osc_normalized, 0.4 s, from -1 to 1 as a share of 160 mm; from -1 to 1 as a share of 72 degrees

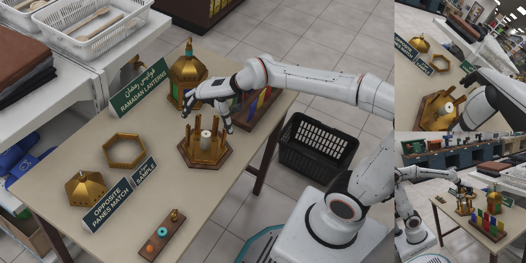R 559 -2 153, 1 0 -100, 99 11 1, 136, tips 21 -16 175, 34 148 177, 9 148 178, -14 58 94, -30 55 84. Base. Camera 155 743 1059, 34 -57 -75, -83 -56 5

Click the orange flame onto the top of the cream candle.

[-0.022, 0.124, 0.047, 0.000, 0.001, -0.007, -0.85, -0.003, 0.061, 0.006, -0.001, -0.082, 0.006, -0.001, -0.060, 0.001, 0.000, 0.000, 0.000, 0.000, 0.000, 0.000, 0.000, 0.000, 0.000]
